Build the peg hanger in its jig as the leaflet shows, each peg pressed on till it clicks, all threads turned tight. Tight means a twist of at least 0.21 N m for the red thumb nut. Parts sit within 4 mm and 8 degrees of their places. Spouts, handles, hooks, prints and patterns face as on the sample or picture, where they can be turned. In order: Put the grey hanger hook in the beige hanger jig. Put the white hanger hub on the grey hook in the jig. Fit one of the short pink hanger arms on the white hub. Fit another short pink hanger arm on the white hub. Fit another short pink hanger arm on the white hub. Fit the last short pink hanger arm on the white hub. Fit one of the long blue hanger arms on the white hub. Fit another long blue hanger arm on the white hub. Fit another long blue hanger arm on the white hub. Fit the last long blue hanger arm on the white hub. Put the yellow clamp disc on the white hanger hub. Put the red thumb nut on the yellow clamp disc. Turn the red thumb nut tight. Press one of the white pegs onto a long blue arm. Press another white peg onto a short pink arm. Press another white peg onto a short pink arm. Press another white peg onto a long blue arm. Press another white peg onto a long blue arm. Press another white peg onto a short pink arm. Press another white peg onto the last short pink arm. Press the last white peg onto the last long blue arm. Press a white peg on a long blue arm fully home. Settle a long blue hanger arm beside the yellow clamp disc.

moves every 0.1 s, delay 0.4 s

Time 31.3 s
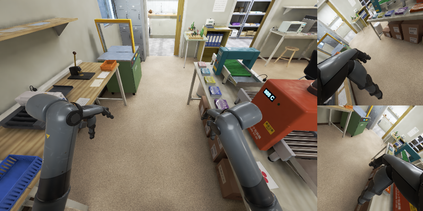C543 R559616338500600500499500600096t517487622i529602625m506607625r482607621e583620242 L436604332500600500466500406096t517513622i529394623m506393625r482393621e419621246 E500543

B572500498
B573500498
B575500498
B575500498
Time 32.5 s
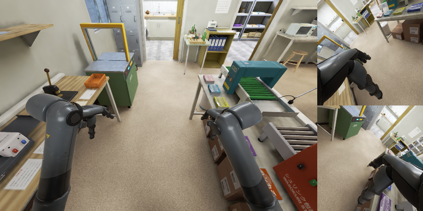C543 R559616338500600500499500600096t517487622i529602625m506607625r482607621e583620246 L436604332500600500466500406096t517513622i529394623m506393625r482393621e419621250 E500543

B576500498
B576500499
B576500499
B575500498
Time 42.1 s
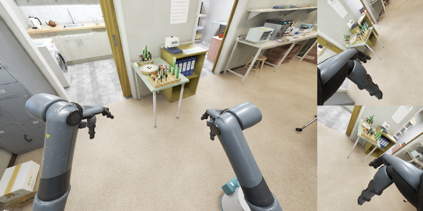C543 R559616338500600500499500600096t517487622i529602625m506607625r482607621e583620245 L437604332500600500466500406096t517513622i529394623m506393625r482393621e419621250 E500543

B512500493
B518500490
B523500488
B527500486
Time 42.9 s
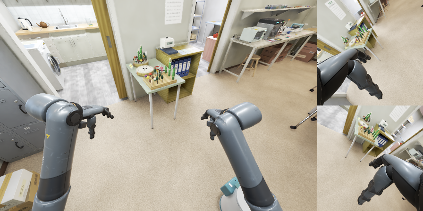C543 R559616338500600501499499600096t517487622i529602625m506607625r482607621e583620246 L437604332500600500466500406096t517513622i529394623m506393625r482393621e419621250 E500543

B548499472
L501500501 B552499470
B555498467
B559498464
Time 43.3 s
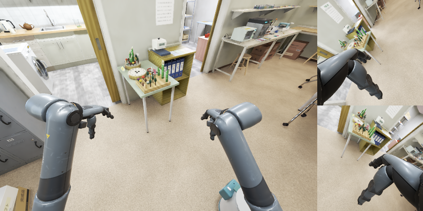C543 R559615338500600501499499600096t517487622i529602625m506607625r482607621e583620246 L437604332500600500466500406096t517513622i529394623m506393625r482393621e419621250 E500543

B562498464
B564498463
B566498460
L501500500 B569497458
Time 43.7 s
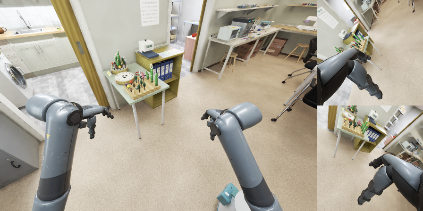C543 R559616338500600500499500600096t517487622i529602625m506607625r482607621e583620243 L437604332500600500466500406096t517513622i529394623m506393625r482393621e419621246 E500543

R501500500 B571497457
B573497457
B574497457
B575497456
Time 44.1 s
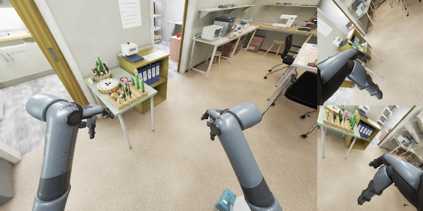C543 R559616338500600500499500600096t517487622i529602625m506607625r482607621e583620243 L437604332500600500466500406096t517513622i529394623m506393625r482393621e419621245 E500543

B576497455
B576496455
B576496454
B576496456
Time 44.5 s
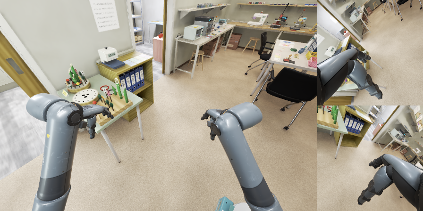C543 R559616337500600500499500600096t517487622i529602625m506607625r482607621e583620242 L437605332500600500466500406096t517513622i529394623m506393625r482393621e419621244 E500543

B575497458
B574497457
B574497457
B572497457
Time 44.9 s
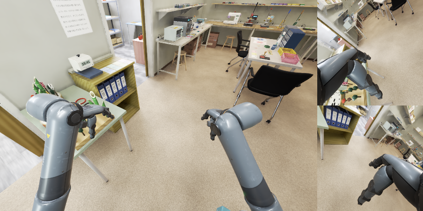C543 R559616337500600500499500600096t517487622i529602625m506607625r482607621e583620242 L437604332500600500466500406096t517513622i529394623m506393625r482393621e419621244 E500543

B569497459
B568497460
B566497462
B563497464
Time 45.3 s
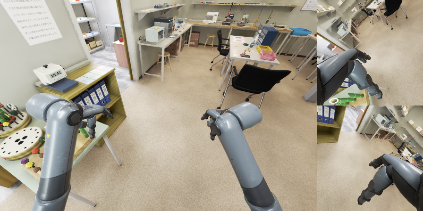C543 R559616338500600500499500600096t517487622i529602625m506607625r482607621e583620245 L437605332500600500466500406096t517513622i529394623m506393625r482393621e420621250 E500543

B560497466
B557498468
B553498471
B550498473
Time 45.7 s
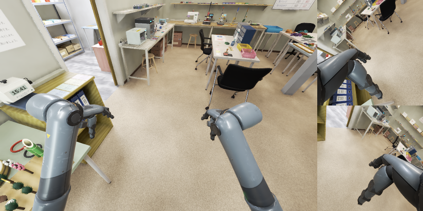C543 R559616337500600500499500600096t517487622i529602625m506607625r482607621e583620243 L437604332500600500466500406096t517513622i529394623m506393625r482393621e419621245 E500543

B546498475
B542499479
B538499482
R499499499 L499499498 B534499484
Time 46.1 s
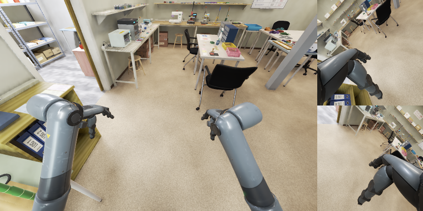C543 R559616337500600500499500600096t517487622i529602625m506607625r482607621e583620243 L437605332500600500466500406096t517513622i529394623m506393625r482393621e419621246 E500543

B529499485
B524500489
B519500492
B515500494
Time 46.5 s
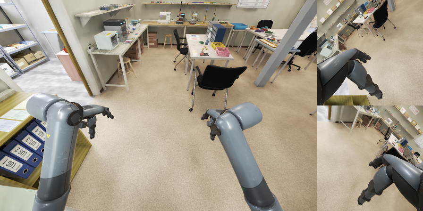C543 R559616337500600500499500600096t517487622i529602625m506607625r482607621e583620243 L437605332500600500466500406096t517513622i529394623m506393625r482393621e419621247 E500543

B510500494
B505500497
B503500497
B504500494
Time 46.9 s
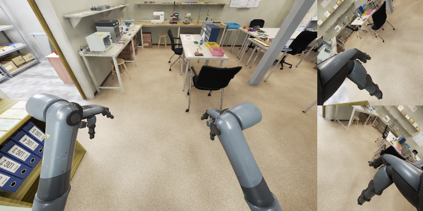C543 R559616337500600500499500600096t517487622i529602625m506607625r482607621e583620244 L436604332500600500466500406096t517513622i529394623m506393625r482393621e419621248 E500543

B508500490
B513500487
B518500485
B523500482
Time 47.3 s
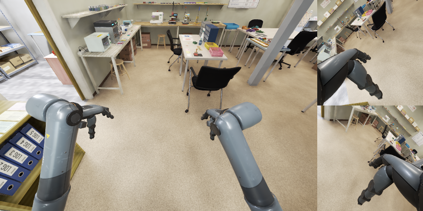C543 R559616338500600500499500600096t517487622i529602625m506607625r482607621e583620245 L437604332500600500466500406096t517513622i529394623m506393625r482393621e419621250 E500543

B527499479
B531499476
R501500500 L501500501 B534499473
B538499470
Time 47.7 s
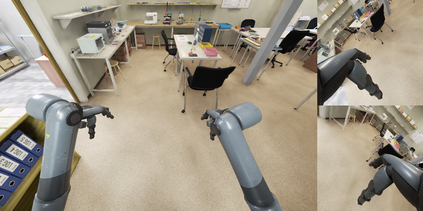C543 R559616338500600500499500600096t517487622i529602625m506607625r482607621e583620245 L437604332500600500466500406096t517513622i529394623m506393625r482393621e419621248 E500543

B543499465
B547498461
B550498457
B553498454
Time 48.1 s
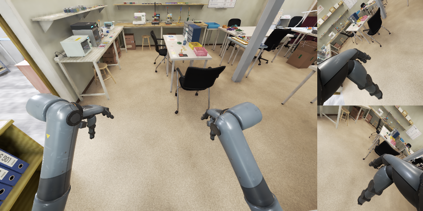C543 R559616338500600500499500600096t517487622i529602625m506607625r482607621e583620245 L437604332500600500466500406096t517513622i529394623m506393625r482393621e419621247 E500543

B556498453
L501500500 B560497448
B563497445
B565497445
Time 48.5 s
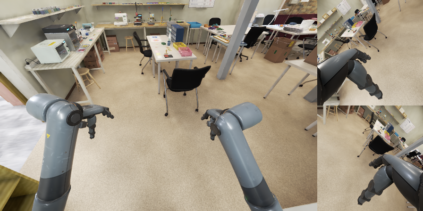C543 R559616338500600500499500600096t517487622i529602625m506607625r482607621e583620244 L437604332500600500466500406096t517513622i529394623m506393625r482393621e419621246 E500543

R502501501 B567496444
B569496440
B571496440
B573496440
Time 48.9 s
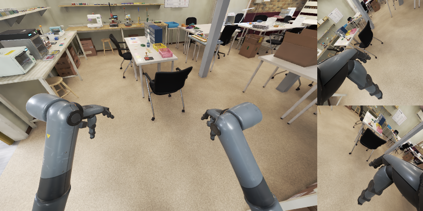C543 R559615338500600500499500600096t517487622i529602625m506607625r482607621e583620245 L437604332500600500466500406096t517513622i529394623m506393625r482393621e420621250 E500543

B573495437
B574495436
B576495436
B576495437
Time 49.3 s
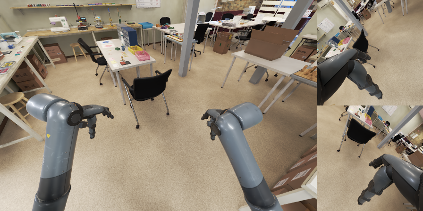C543 R559616338500600500499500600096t517487622i529602625m506607625r482607621e583620243 L437604332500600500466500406096t517513622i529394623m506393625r482393621e419621244 E500543

B576495436
B576495436
B576495437
R501500499 B575495438
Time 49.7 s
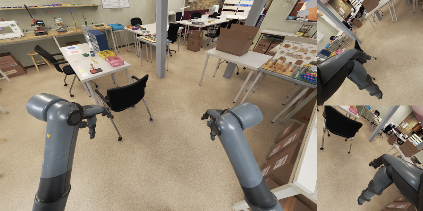C543 R559616338500600500499500600096t517487622i529602625m506607625r482607621e583620243 L437604332500600500466500406096t517513622i529394623m506393625r482393621e419621244 E500543

B574495439
B573495440
B572495441
B570496444
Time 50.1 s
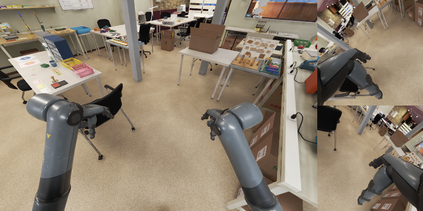C543 R560616337500600500499500600096t517487622i529602625m506607625r482607621e583620243 L437605332500600500466500406096t517513622i529394623m506393625r482393621e419621244 E500543

B568496446
B565497448
B563497450
B561497452
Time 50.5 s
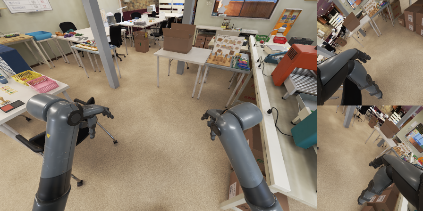C543 R559616337500600500499500600096t517487622i529602625m506607625r482607621e583620243 L437605332500600500466500406096t517513622i529394623m506393625r482393621e419621244 E500543

B558497453
B555498457
B551498460
B548498462
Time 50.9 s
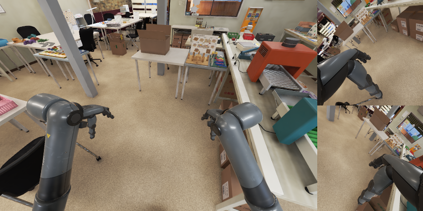C543 R559616337500600500499500600096t517487622i529602625m506607625r482607621e583620245 L437605332500600500466500406096t517513622i529394623m506393625r482393621e419621249 E500543

B544499464
R500499499 B541499469
B536499472
B533499474
